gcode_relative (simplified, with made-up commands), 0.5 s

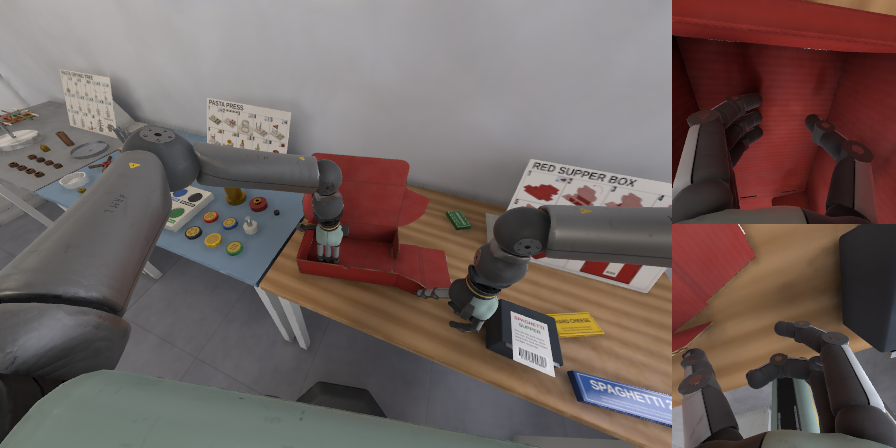R 374 -258 53, -3 -6 -100, -49 -87 6, 59, tips 0 -98 131, 23 -1 140, 0 -22 97, -23 0 140. L 559 87 25, 16 0 -99, 99 -2 16, 50, tips 0 34 145, 23 -33 146, 0 -33 146, -23 -33 146. Base. Camera 128 10 628, 66 9 -74, 14 -99 0

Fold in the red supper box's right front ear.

T1 G91 G1 X63.4 Y-5.5 Z-16.3 A0.4 B-0.2 C9.0 S59.9
T1 M100 (thumb) 0.0 -2.1 -2.2
T2 G91 G1 X0.0 Y0.0 Z0.0 A0.0 B0.0 C0.0 S56.1
T2 M100 (middle) 0.0 0.9 0.6
